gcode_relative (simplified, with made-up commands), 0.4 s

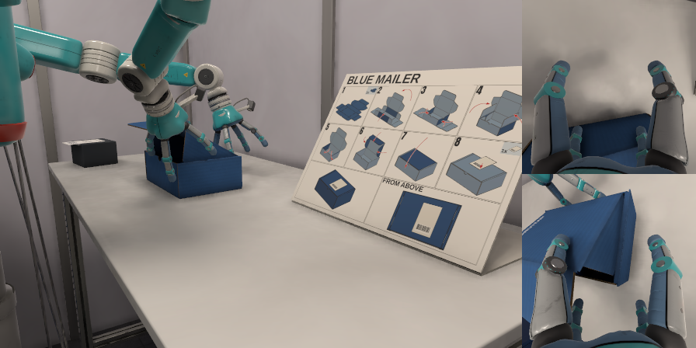R 417 -106 107, 46 42 -78, -55 -56 -63, 126, tips 0 -73 123, 73 0 123, 0 73 123, -70 0 124. L 629 0 69, 26 -26 -93, 64 -67 37, 126, tips 0 73 123, 73 0 123, 0 -73 123, -74 0 123. Base. Camera 74 -947 244, 54 82 -21, 83 -55 -2

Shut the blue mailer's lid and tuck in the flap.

T1 G91 G1 X-15.4 Y-0.3 Z5.3 A-0.2 B9.1 C-0.3 S125.6
T1 M100 (ring) -3.3 0.0 -1.7
T2 M100 (ring) 4.0 0.0 1.2
